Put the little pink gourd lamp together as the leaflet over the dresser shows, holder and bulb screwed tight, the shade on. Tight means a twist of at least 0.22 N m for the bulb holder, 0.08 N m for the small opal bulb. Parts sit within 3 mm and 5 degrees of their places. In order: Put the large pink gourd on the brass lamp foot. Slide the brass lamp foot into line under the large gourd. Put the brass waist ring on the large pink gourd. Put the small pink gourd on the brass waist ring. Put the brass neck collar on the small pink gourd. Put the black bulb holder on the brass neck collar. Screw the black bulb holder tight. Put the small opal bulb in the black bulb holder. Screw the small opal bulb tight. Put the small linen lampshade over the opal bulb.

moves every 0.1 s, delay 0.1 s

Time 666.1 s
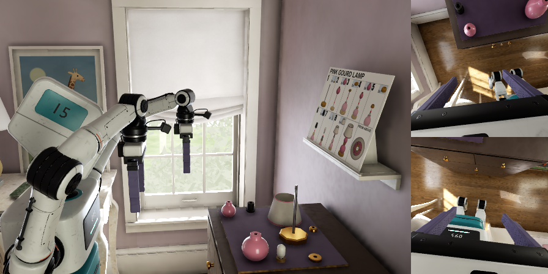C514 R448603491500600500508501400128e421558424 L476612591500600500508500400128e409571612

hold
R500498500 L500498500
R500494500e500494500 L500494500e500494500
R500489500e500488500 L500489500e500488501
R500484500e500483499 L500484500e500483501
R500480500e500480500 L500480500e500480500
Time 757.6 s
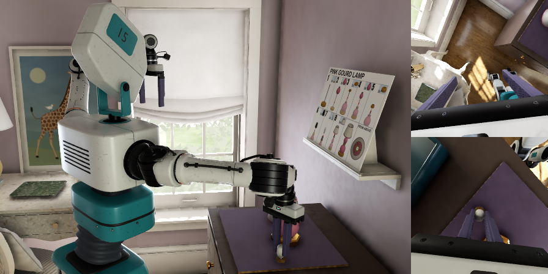C514 R556661519500600500436500577026e531571451 L435561655500600500570500429128e370521628

R500478500500498500500
R500467501500493500500
R501460502500487500500
R501459504500484500500
R501462505499483501500
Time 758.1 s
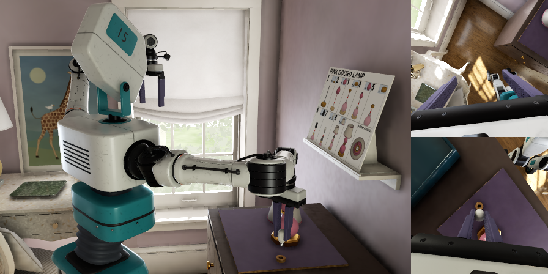C514 R556645519501600501426500568026e530569449 L435561655500600500570500429128e370521628

R502465507499483501500
R503467508499483500500
R503468509500483500500
R503469510500483500500
R503471511500482500500
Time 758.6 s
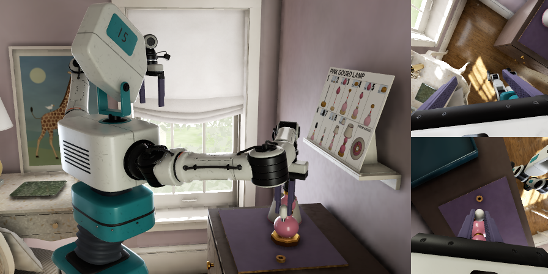C514 R557627523500600500408500540026e531564452 L435561655500600500570500429128e370521628

R504472512500482500500
R504472513500483500500
R505472515500483500500
R505473517500483500500e503483520
R506474519500483500500
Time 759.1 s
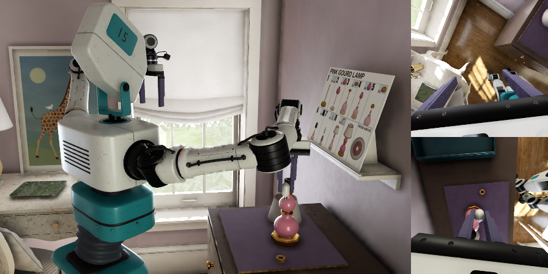C514 R560611531500600500400500508026e533558460 L435561654500600500570500429128e370521628

R507475523500483499500
R508477526500483499500
R509483530500484500500
R510489531500486500500
R508497525500490499500
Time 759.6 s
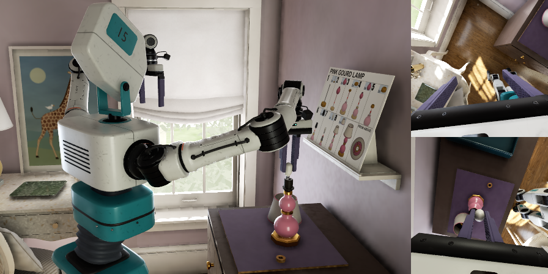C514 R564599545499600500403499476026e535550476 L435561655500600500570500429128e370521628

R506502517500494499500
R503503509
hold
hold
hold
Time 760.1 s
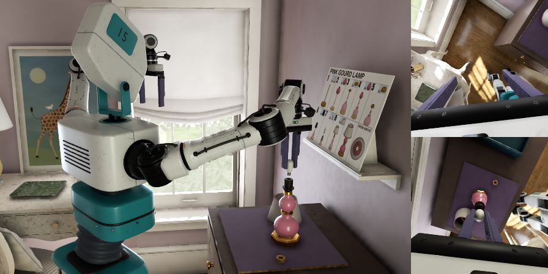C514 R567599551500600500405500469026e536549485 L435561655500600500570500428128e370521628

hold
R500506499
R500511498
R501512498
R501509500
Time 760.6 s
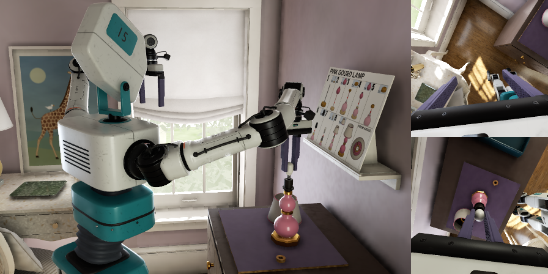C514 R567602551500600500405500469026e536550484 L435561655500600500570500429128e370521628

R500505500
hold
hold
R500502500500522500500
R500502500500543500500e498495499
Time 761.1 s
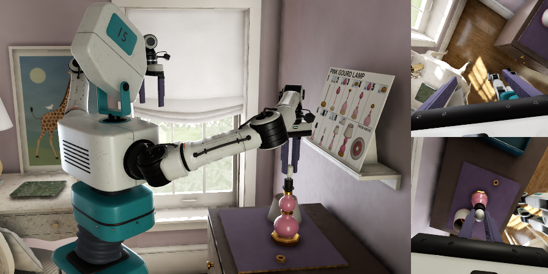C514 R567604551500600500404500473026e536551484 L435561655500600500570500429128e370521628

R500502500500551500500
R500502500500552500500
R501502500500553500500
R501502500500553500500
R501502500500553500500e497494498
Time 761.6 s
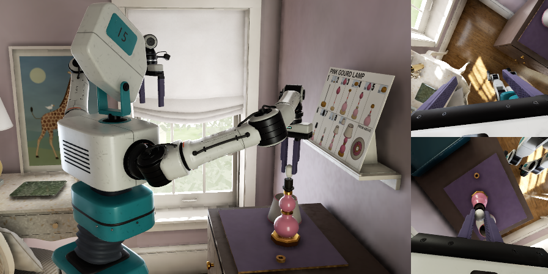C514 R567604551500600500423500563026e536549484 L435561654500600500570500429128e370521628

R501502500500552500500
R501502500500552499500
R501502499500553499500
R501502499500553500500
R501502499500553500500
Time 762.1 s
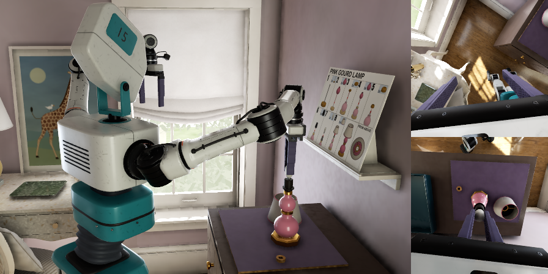C514 R566604551500600500500500600026e535546483 L435561655500600500570500429128e370521628

R501502499500553500500e497493500
R501502499500552500500
R501502499500552500500
R501502499500552500500
R501502499500553500500
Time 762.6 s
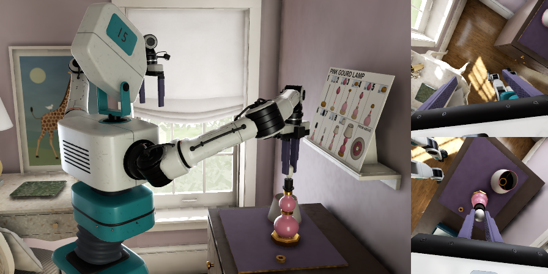C514 R567604551500600500583500556026e533544483 L435561655500600500570500429128e370521628

R501502499499549500500
R500502499499531500500
hold
hold
hold
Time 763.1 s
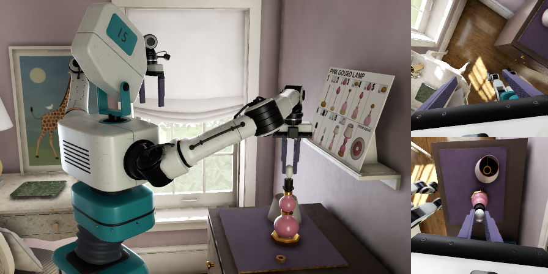C514 R567604551500600500600500493026e533542484 L435561655500600500570500429128e370521628

R500502499499500500511
hold
hold
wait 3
R500499500500488500500e499498500
R501498500500466500500
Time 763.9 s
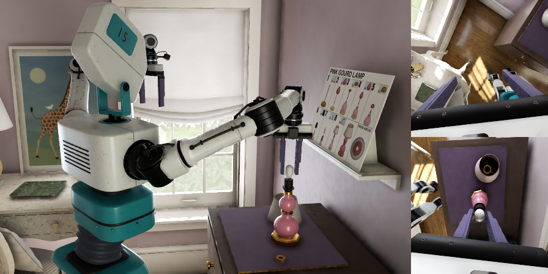C514 R567605550500600500600500493037e533542484 L435561655500600500570500429128e370521628

R500498500500451500500
R500500500500447500500
R500500500500446500500
R500500500500446500500e502504499
R500500500500446500500
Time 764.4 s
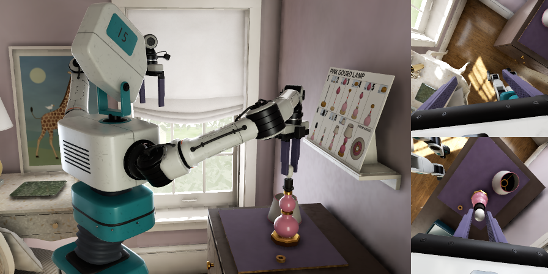C514 R567604551500600500579500562037e534545484 L435561655500600500570500429128e370521628

R500500500500446500500
R500500500500446500500
R500500500500446500500e501503500
R500500500500446500500
R500500500500446500500
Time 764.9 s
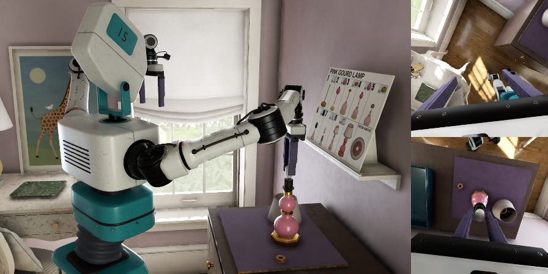C514 R567604550500600500478500598037e535547483 L435561655500600500570500429128e370521628

R500500500500447500500
R500500500500447500500e501502500
R500500500500446500500
R500500500500446501500
R500501500500446501500
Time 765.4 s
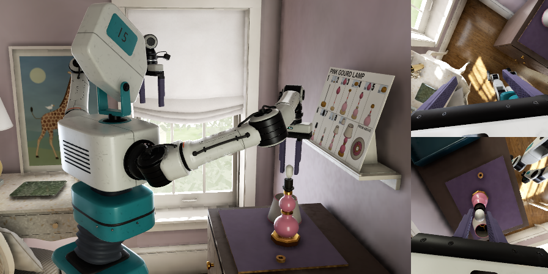C514 R567604551501600500405500532037e536549483 L435561655500600500570500428128e370521628

R500500500500446500500
R500500500500446500500e500501499
R500500500500446500500
R500500500500446500500
R500500500500446500500
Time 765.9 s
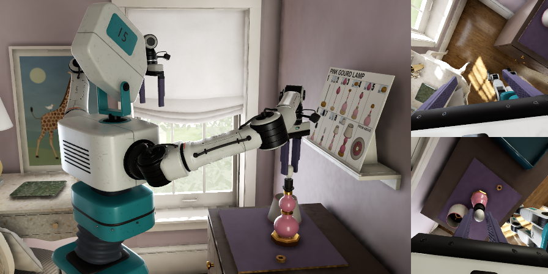C514 R567604550500600500417500444037e536551483 L435561654500600500570500428128e370521628

R500500500500446500500
R500500500500446500500e500500500
R500500500500446500500
R500500501500446500500
R500500500500446500500
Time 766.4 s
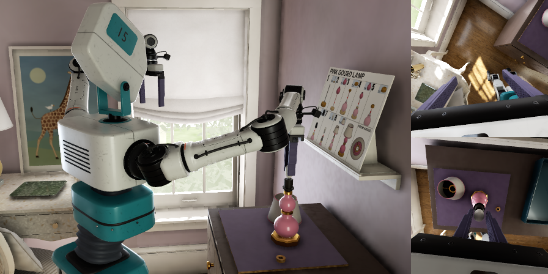C514 R567604550500600500515500401037e537553483 L435561655500600500570500429128e370521628

R500500500500446500500
R500500500500459499500
R500501500500480500500
R500500500500495500500
hold
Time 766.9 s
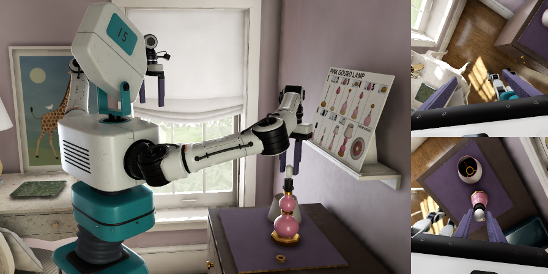C514 R567604551500600500580500441037e537555484 L435561655500600500570500429128e370521628

R500500500500501500485
hold
hold
hold
hold
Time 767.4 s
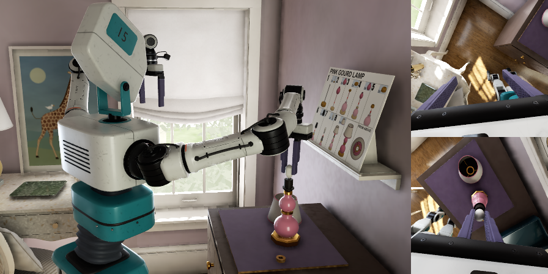C514 R567604551500600500580500440026e537555484 L435561655500600500570500429128e370521628

R500500500500500500494
R500500500500512500500
R501500500500534500500e499495501
R501500500500549500500
R500500500500553500500
R501500499500553500500
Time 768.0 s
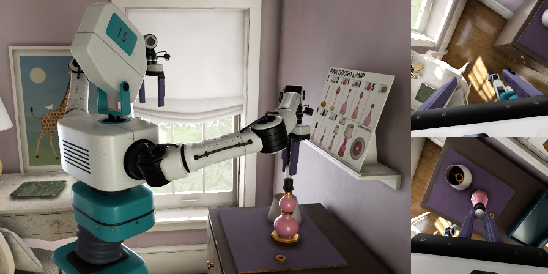C514 R567604551500600500547500412026e537554484 L435561655500600500570500429128e370521628

R501500499500554500500
R500500500500554500500e498494500
R500500500499554500500
R501500499500554500500
R501500499500554500500
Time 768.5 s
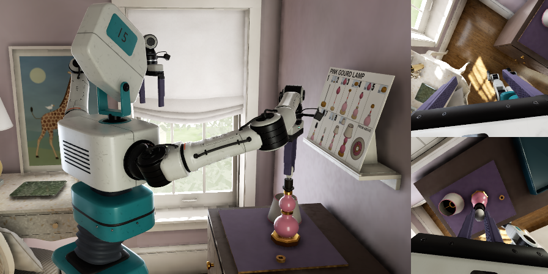C514 R567604551500600500442500419026e536552484 L435561655500600500570500429128e370521628

R500500499500554500500
R500500499500554500500e499494500
R500500499500554500500
R500500499500554500500
R500500499500554500500
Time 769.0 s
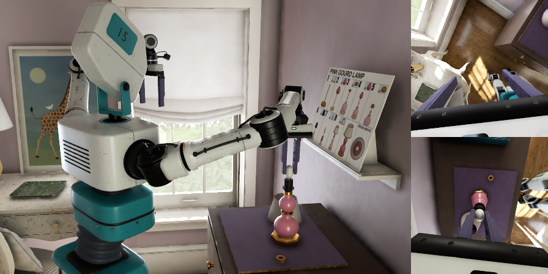C514 R567604551500600500400500507026e536550483 L435561655500600500570500429128e370520628

R500500499500554500500
R500500499500554500500e498494501
R500500499500554500500
R500500499500554500500
R500500499500554500500
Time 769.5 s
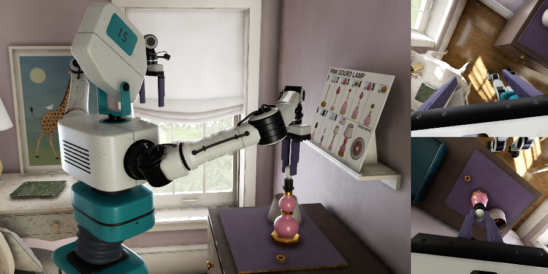C514 R567605551500600500454500589026e535548483 L435561655500600500570500429128e370521628

R500500500500554500500e498493501
R500500500500554500500
R500500499500554500500
R500500500500554500500
R500500500500554500500
